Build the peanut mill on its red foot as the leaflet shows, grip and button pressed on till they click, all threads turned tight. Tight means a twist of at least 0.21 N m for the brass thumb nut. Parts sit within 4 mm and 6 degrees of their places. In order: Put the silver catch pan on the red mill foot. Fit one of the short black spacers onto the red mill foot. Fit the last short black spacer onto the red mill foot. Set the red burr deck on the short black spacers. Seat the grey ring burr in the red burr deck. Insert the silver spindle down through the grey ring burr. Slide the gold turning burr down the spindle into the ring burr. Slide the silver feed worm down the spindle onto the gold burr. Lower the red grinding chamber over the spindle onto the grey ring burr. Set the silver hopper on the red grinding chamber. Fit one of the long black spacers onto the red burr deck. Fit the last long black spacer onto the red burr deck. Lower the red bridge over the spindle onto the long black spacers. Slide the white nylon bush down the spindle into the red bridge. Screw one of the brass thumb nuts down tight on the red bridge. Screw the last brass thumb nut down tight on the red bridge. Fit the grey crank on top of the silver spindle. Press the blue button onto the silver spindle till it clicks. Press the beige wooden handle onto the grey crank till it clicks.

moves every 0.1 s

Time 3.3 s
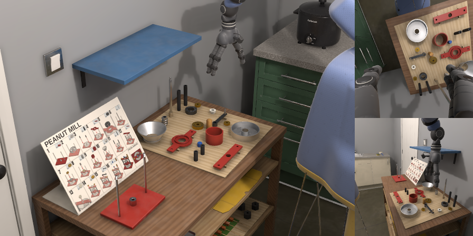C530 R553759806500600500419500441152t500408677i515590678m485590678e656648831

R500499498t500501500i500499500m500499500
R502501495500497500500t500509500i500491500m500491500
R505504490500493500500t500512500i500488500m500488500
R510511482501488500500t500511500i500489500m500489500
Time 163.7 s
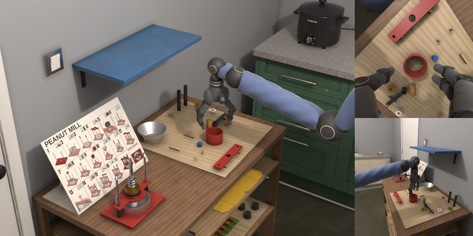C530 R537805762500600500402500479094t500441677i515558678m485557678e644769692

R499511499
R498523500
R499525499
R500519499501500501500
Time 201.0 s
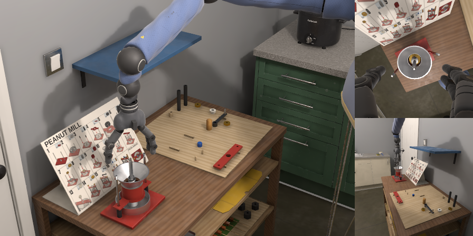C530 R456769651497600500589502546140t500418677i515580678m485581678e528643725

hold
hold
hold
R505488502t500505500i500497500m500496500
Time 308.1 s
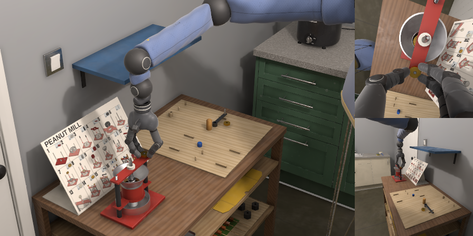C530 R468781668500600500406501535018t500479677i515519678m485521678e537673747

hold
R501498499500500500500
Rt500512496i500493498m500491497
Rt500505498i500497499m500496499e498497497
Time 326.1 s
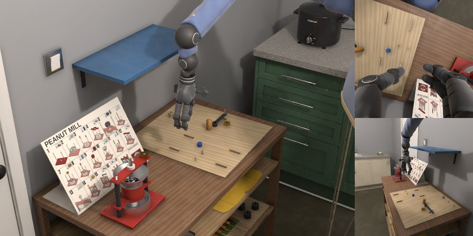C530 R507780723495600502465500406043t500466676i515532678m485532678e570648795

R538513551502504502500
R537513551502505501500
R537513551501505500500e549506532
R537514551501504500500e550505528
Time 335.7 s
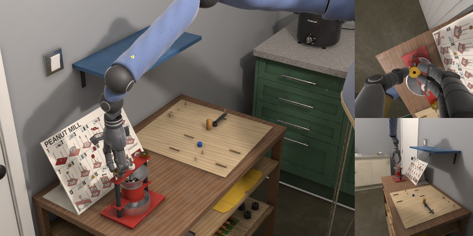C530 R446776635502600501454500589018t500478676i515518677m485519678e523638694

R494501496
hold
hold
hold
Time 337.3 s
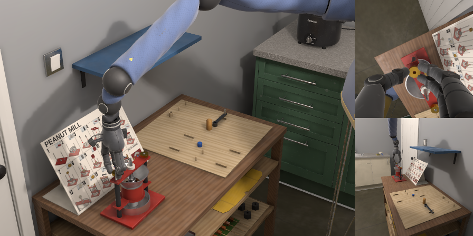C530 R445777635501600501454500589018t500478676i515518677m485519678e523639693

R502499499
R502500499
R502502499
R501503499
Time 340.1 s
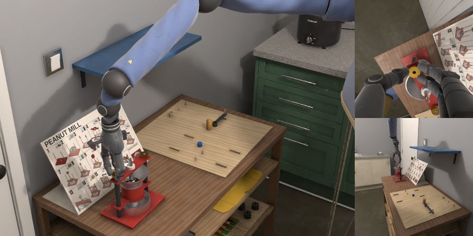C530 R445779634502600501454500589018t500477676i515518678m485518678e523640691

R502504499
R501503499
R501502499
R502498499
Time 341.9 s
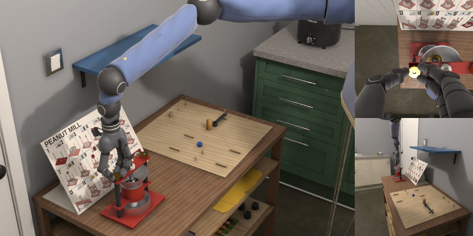C530 R444780634502600499561500579018t500478677i515518678m485518678e523655699

R503500499501551500500
R503500499501550500500
R502500499500550500500
R502500499500551500500
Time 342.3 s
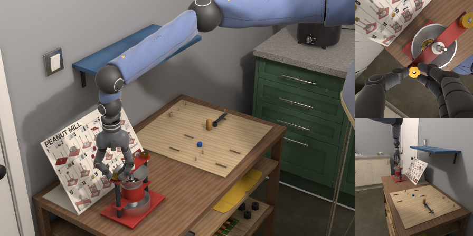C530 R444780635500600498600500505018t500478677i515518678m485518678e524663703

R502500498500550500500
R502500498500549500500
R502500498500548500500e501515496
R502500498500548500500
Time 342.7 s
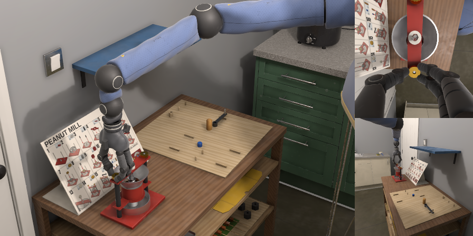C530 R445780635499600498576500435018t500477677i515518678m485518678e525669705

R502500498500549500500
R501500498500549500500
R501500498500548500500
R501500498500548500500e502510494
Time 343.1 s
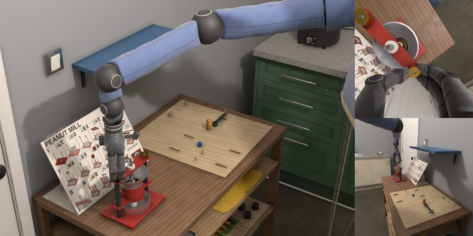C530 R445780635498600499521500402018t500478677i515518678m485518678e526675705

R501500499500548500500
R501500499500548500500
R501500499500548500500e501508492
R501500499500547500500e499501491
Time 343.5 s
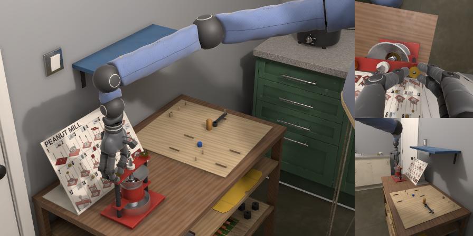C530 R445780634498600501442500418018t500478677i515518678m485518678e526679704

R501500499500546500500e499498492
R501500499500546501500e498499492
R501500499500547500500e499498492
R501500499500547500500e498498490
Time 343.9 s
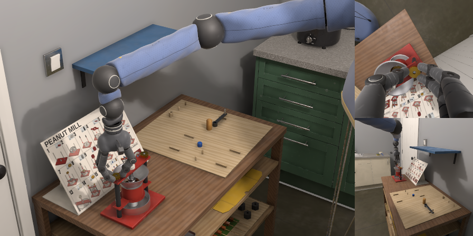C530 R445780634499600501403500476018t500478677i515518678m485518678e526677702

R501500500501546500500e499498490
R501500500501538500500e498494490
R501500500500527500500e497489493
R501500500500515500500
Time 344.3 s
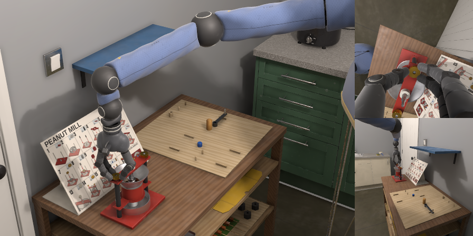C530 R445780634501600502405500532018t500478677i515518678m485518678e525674701

hold
hold
R501499500t500511496i500495498m500489496e500496495
R501499500500498501500t500505498i500498499m500496498e498493496
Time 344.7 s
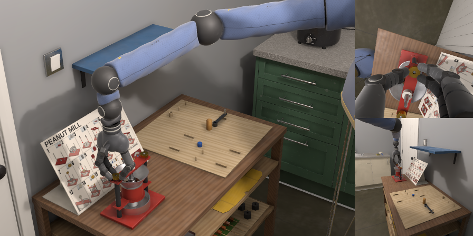C530 R445780634501600502407500537018t500478677i515518678m485518678e525672701

Rt500499500i500501500m500501500
R502498500500496500500t500498500i500502500m500502500
R502497500499490500500t500497500i500503500m500503500
R503497499498482500500t500496500i500504500m500504500
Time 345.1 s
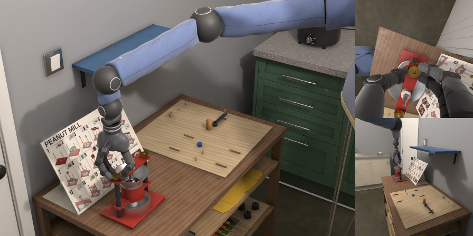C530 R445780634500600501404500530023t500475677i515520678m485521678e525671702

R503496499499468500500t500494500i500508500m500508500
R502495500500457501500t500497500i500508500m500506500
R501496499500452500500i500505500e499486495
R501498500500451500500e498485494
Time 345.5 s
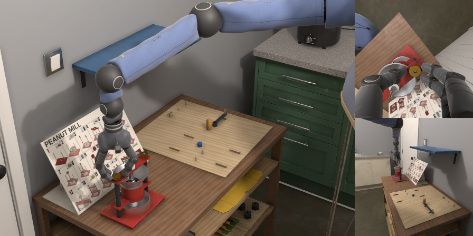C530 R446779634500600500404500471035t500470677i515528678m485527678e524666703

R500498500500451500500
R500498500500450500500
R500498499500449500500
R501498499500449500500e498484489
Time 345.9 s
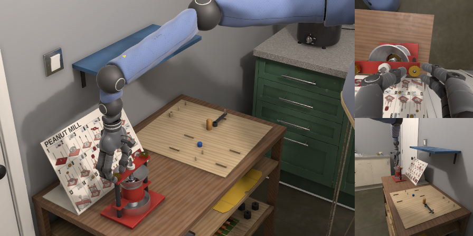C530 R445779635500600500451500413035t500470677i515529678m485528678e524660702

R500498499500449500500
R500498499500449500500
R501499499500449501500
R500498499500449501500e499485489
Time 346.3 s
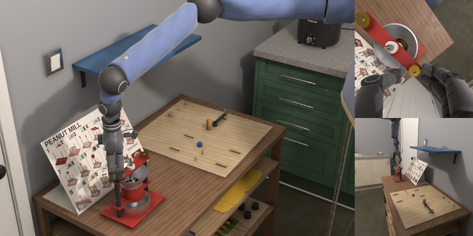C530 R445779635500600500527500404035t500470677i515529678m485528678e523652700

R500498499500448500500
R500498498501447500500
R501498498500447501500e500484484
R501499498500446500500
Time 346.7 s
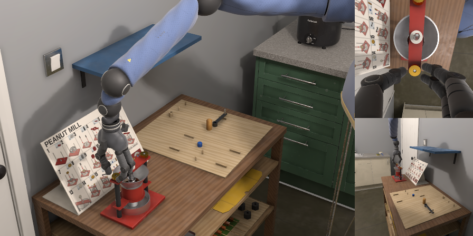C530 R444779634500600500588500453035t500470677i515529678m485528678e523643695

R501498498500445500500
R501498497500444501500
R502498498500444501500e501483479
R502498498500444500500
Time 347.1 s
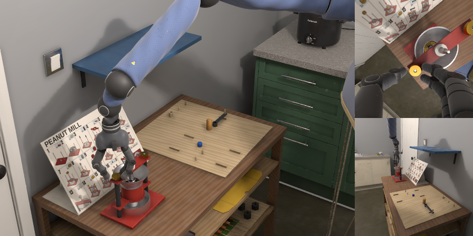C530 R444779634500600500593500536035t500470677i515529678m485528678e524634688

R502498498500444500500
R502499498500447501500
R502499498500451501500e501498492
R502498499500453500500e499507499
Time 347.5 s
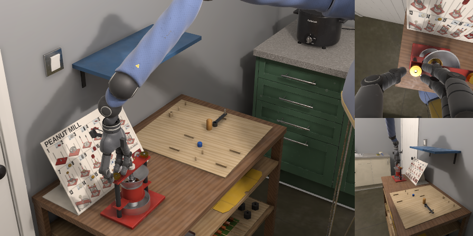C530 R445779633500600500538500592035t500470677i515529678m485528678e525627681

R502500500500453500500e499507498
R502501500500453500500e499507498
R503501499500454500500e499508500
R502501499500454500500e499508499
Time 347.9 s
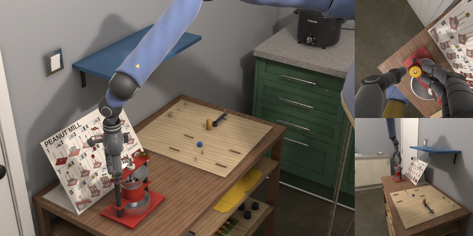C530 R445779634500600500468500595035t500470677i515529678m485528678e525627682

R502501499500463500500e499509499
R502502499500481501500e498511500
R502502499e497515501
R501501499500500500500e498514502
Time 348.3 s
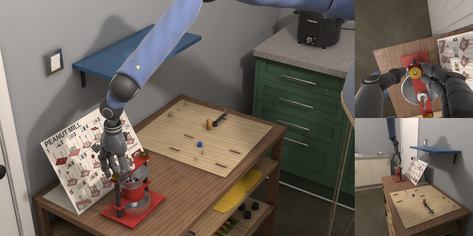C530 R445781634500600500437500578035t500470677i515529678m485528678e525629683

R501501499e498513499
R501500499m500501501e498511497
hold
Rm500502501
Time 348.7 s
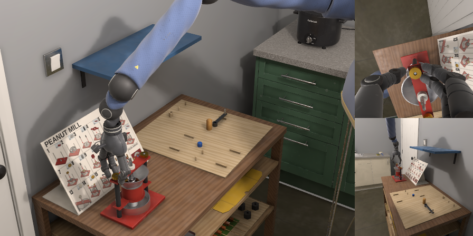C530 R445781634500600500438500578034t500470677i515529678m485527678e524631684

hold
Rt500506500i500496501m500496501
R501498499500502500500i500496500e499509501
R502497499500503500500t500506499i500495500e499509503
R502496499500504500500t500506500i500494500m500494500e499508501
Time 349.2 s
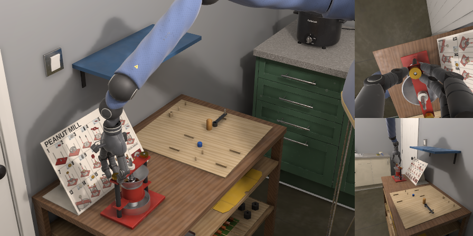C530 R445781634500600500439500580026t500476677i515525678m485524679e524632685

R501496499500508500500t500505500m500494500
R501497499500513500500t500505500i500495500m500498499
R501498499500522500500t500500499i500498500m500499499
R501498498500534500500t500506498i500496499m500494498
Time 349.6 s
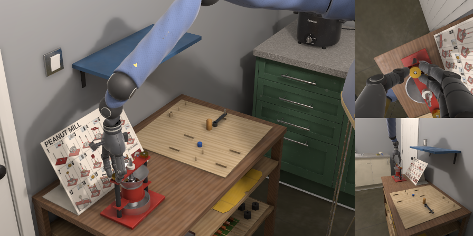C530 R445780634500600500458500591021t500479677i515521679m485523679e524634688

R500498499500545500500t500511496i500492497m500489497
R500499499500551500500t500515494i500489495m500485495
R501498499500554500500i500489496
R501499499500555500500
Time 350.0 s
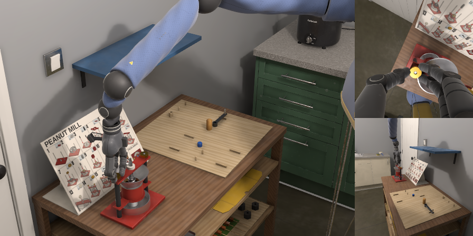C530 R444780634500600500531500595018t500480676i515520678m485522679e523643693

R501498499500555500500t500513495
R502498499500554500500
R502499499500554500500
R502498499500553499500
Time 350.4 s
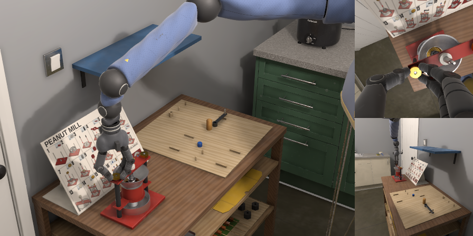C530 R444780634500600500591500541018t500480676i515520678m485521678e523652698

R502498499500552499500e501520497
R502499499500552500500
R502498498500551500500
R503498499500551500500
